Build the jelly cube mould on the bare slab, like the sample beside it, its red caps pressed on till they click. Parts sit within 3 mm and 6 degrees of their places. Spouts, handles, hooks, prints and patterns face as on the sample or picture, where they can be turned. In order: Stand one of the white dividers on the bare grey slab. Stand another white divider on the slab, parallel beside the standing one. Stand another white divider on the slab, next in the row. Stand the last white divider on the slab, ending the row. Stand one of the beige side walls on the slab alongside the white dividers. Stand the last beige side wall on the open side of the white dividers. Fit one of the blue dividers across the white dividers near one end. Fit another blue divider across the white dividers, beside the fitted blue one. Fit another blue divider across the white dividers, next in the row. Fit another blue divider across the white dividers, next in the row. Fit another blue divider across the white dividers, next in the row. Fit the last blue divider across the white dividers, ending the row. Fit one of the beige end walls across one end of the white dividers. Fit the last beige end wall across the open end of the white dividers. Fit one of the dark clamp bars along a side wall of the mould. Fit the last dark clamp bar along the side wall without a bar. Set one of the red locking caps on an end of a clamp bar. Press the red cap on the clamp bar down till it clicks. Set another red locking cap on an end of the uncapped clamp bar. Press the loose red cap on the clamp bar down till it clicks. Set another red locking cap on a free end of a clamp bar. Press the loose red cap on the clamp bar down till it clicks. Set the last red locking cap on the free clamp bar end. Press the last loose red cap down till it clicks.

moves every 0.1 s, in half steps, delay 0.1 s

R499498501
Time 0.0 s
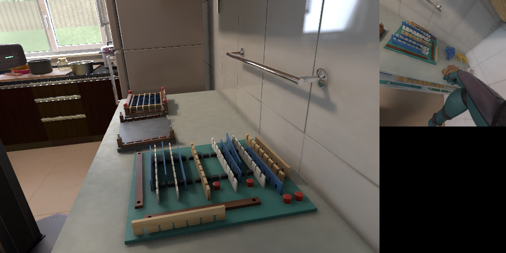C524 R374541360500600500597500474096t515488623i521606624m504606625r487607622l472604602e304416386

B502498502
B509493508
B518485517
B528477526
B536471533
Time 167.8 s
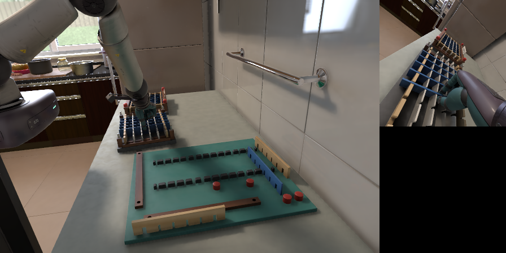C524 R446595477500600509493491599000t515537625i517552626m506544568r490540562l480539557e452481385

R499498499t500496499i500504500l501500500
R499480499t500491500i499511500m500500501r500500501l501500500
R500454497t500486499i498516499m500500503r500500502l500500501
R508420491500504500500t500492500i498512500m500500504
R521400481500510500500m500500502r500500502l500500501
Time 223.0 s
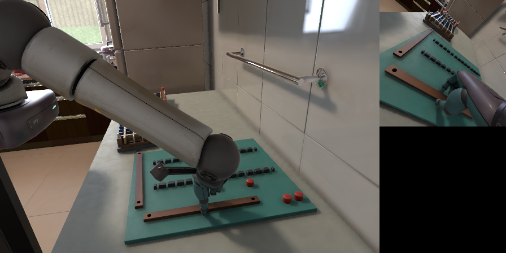C524 R502603364500600502490498599007t515530624i516561625m506543571r490540564l480537558e438500340

hold
Rt501509498l501499501
hold
hold
hold
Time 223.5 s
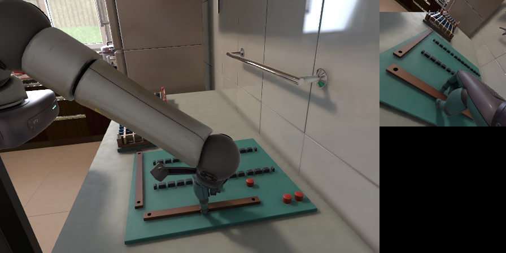C524 R502603364500600503490497599007t515530624i516561625m506543571r490540564l480536560e438500340

R499478501
R499454501
R497414506
R495388517500504500500
R485388550500516500500
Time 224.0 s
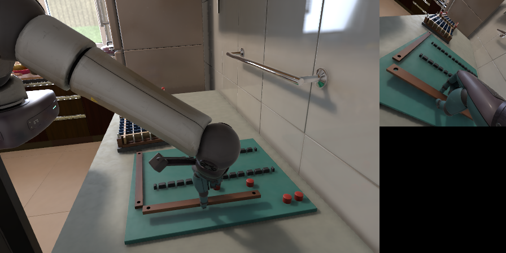C524 R502596364500600503490497599007t515530624i516561625m506543571r490540564l481535560e437496339

R475408587500528500500
R465442619500540500500
R460468639500546500500
R456486649500548500500
R454494653500550500500
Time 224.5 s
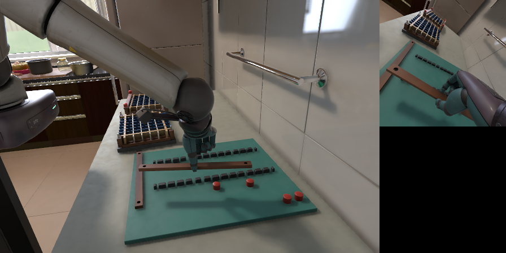C524 R498582383500600502511498599007t515530624i516561625m506543571r490540564l480535560e430477342

R454498653500550500500
R454498653500550500500
R456498652500550500500
R456498652501552499500
R456498652500552497500
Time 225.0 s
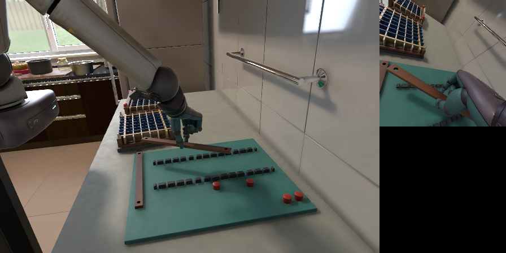C524 R490581412500600502542498591007t515530624i516561625m506543571r490540564l480535560e430466351

R456498652500552497500
R456498652499550499500
R456498652500550497500e533476632
R459498652500550497500e531482644
R457498651501550499500e524490651
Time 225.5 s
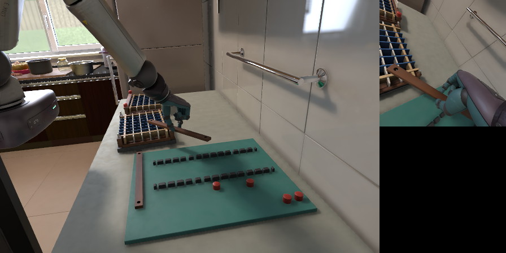C524 R482581442501600502570498571007t515530624i516561625m506543571r490540564l480535560e435460371

R457498651501550499500e517496658
R459498649501550499500e508502658
R458498644500548497500e505512650
R460498634499544499500e501520637
R464498618499540499500
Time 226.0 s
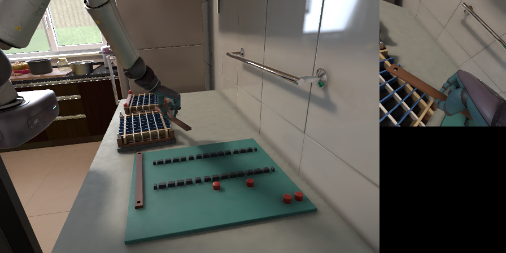C524 R475581470503600502589497545007t515530624i516561625m506543571r490540564l480535560e439459400

R466498604500536500500
R472500590500530500500
R474502578501526499500
R480508561501520499500
R485512544501514499500
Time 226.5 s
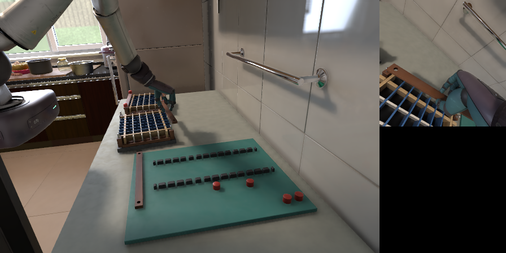C524 R470582489503600501597497524007t515530624i516561625m506543571r490540564l480535560e438464419

R490510524500510500500
R495506511
R497502503500502500500
hold
hold
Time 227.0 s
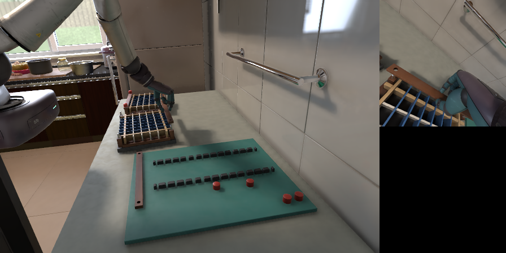C524 R468583494503600500598497519007t515530624i516561625m506543571r490540564l480535560e439467425

hold
hold
hold
R499498496
R500498494
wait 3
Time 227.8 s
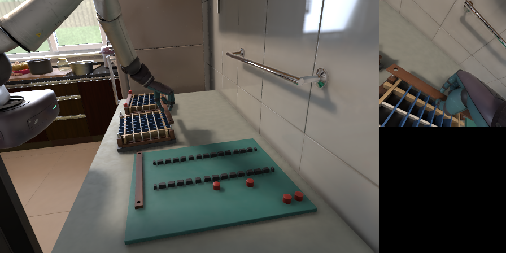C524 R468584494503600500598497519007t515530624i516561625m506543571r490540564l480535560e439467425

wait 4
R496500499
R496504499
R493508499499500501500
R494512497
R496512499
R497514497
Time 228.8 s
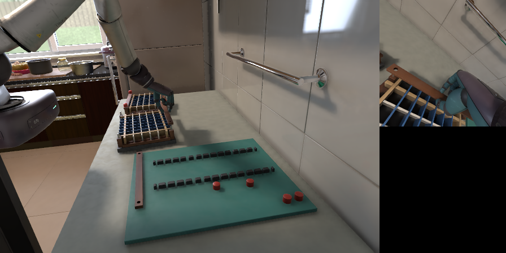C524 R468585494503600500598497519007t515530624i516561625m506543571r490540564l480535560e439468426

R499514499
R497514497
R499514499
R499514499
R499514499
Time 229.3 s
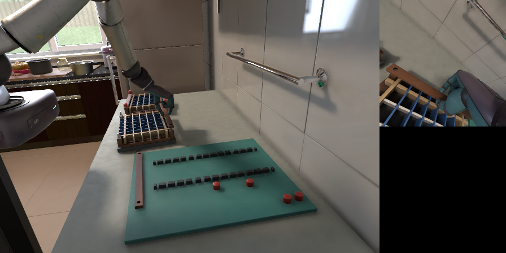C524 R468588494503600500598497519007t515530624i516561625m506543571r490540564l480535560e440470427

R499514499
R497512497
R497508497
hold
hold
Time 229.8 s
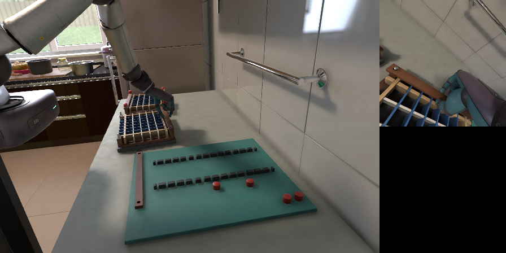C524 R468591494503600500598497519007t515530624i516561625m506543571r490540564l480535560e440472428

R499500499
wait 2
Rt501505499i501495499
R499500499t500501500i500499500
Rt500498500i500502500
R499496499t500496500i499504500
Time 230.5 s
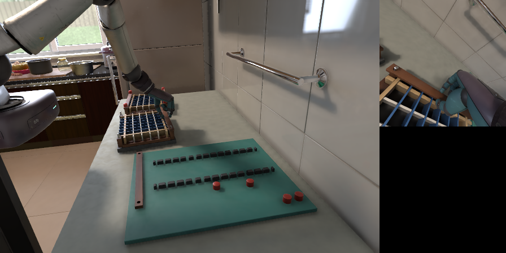C524 R468591494503600500598497519008t515530624i516562626m506543571r490540564l480535560e441473428

R499480499t500492500i499509500r500500501l500501500
R499456496t500485500i499514500m500500502l499502500
R497432477t500491500r500500502l499502499
R492420453i500506499l499502499
R487436415m500500501l500501500e478432428
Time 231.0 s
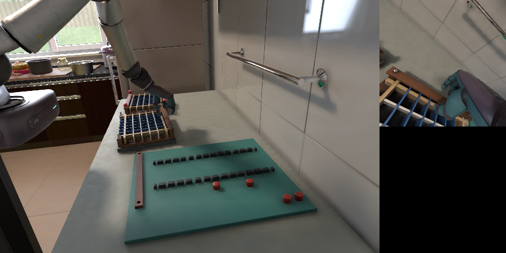C524 R467587493503600500598497519028t515517624i515575626m506543573r490540565l479537559e439469426

R483462383l500501501
R479488360500502500500
R478500350
R476504346
R475506345500502503500e483466411
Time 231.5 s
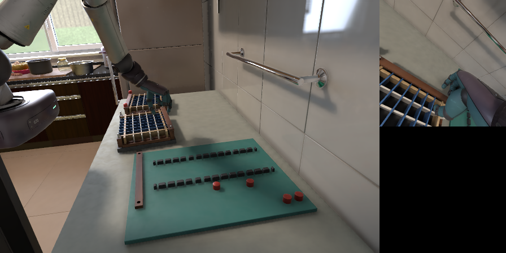C524 R465579473503600500598497519029t515517624i515577625m506543574r490540566l479538560e435457412

R475506345500504503500e483472408
R475506345e484476404
R476506346500504500500e480478403
R475506345e477482400
R476506346e474488394
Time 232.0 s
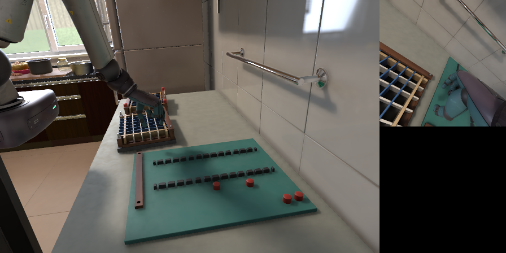C524 R461580444502600500599498517029t515517624i515577625m506543574r490540566l479538560e432451395

R475508348500502500500e470492390
R476514358e473502387
R478522367e478514390
R480534389500502500500e494532397
R483546408
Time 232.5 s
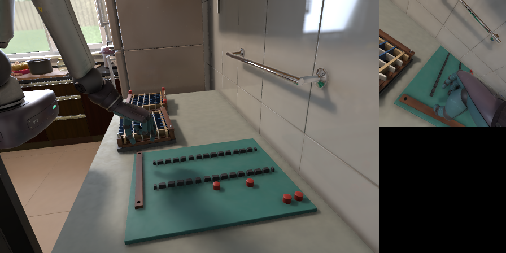C524 R457582416503600500599497516029t515517624i515577625m506543574r490540566l479538560e427450374

R486556434500502500500
R492560456
R495554476
R496546487
R497530494
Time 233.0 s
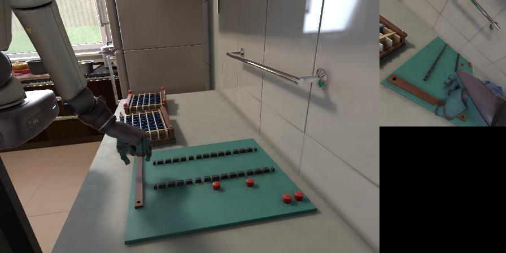C524 R455592403503600501599497515029t515517624i515577625m506543574r490540566l479538560e431461360

hold
R499506499
hold
hold
hold
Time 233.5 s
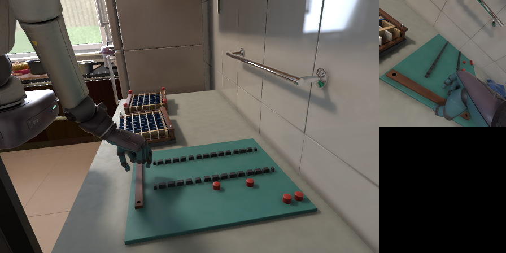C524 R454596402503600500599497515029t515517624i515577625m506543574r490540566l479538560e434466358

hold
hold
hold
R499498501
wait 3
R497518500t500505500i500496500
R497536500
R497542500t500505500i500496500
R499534501t500504500i500496500
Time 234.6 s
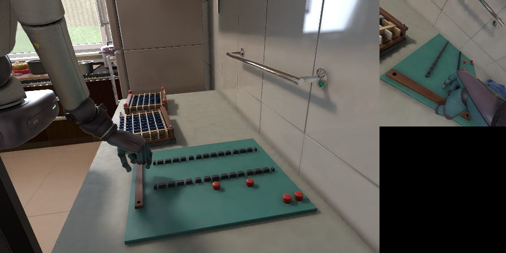C524 R454598403503600500599497515024t515520624i515574625m506543574r490540566l479538560e436468358

R497522500t500504500i500496500
Rt500504500i500496500
Rt500504500i500496500
Rt500504500i500496500
R500502500t500504500i500496500
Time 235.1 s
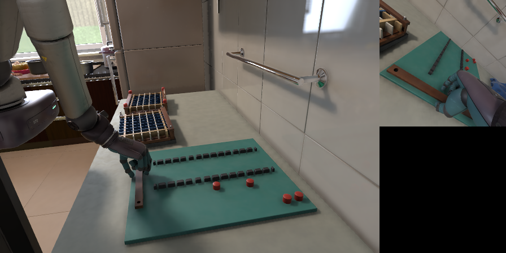C524 R454603403503600500599497515016t515525624i515569625m506543574r490540566l479538560e439474357

Rt500505500i500496500
Rt500506500i500496500
Ri500496500
Rt500506499i500496500
Rt500506499i500498500
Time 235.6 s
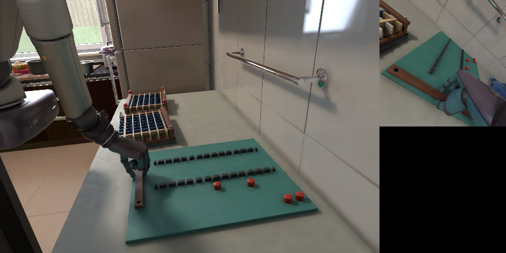C524 R454602403502600500599498515010t515529625i515563625m506543574r490540566l479538560e439473357

Rt500505499i500497499
Rt501509498i501492498m500501498r500501498l500501498
Rt501514496i502488496m500500497r500500497l501500497
Ri502488496l502499499
Rt501513496l502499499
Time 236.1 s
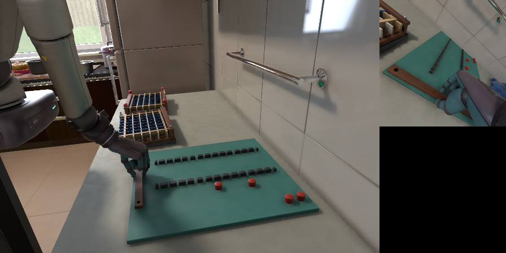C524 R454603403502600500599498515007t515531624i515561625m506543571r490540564l479539558e439473357

Rt501509498l501499500
hold
Rl501499501
hold
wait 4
R497482500
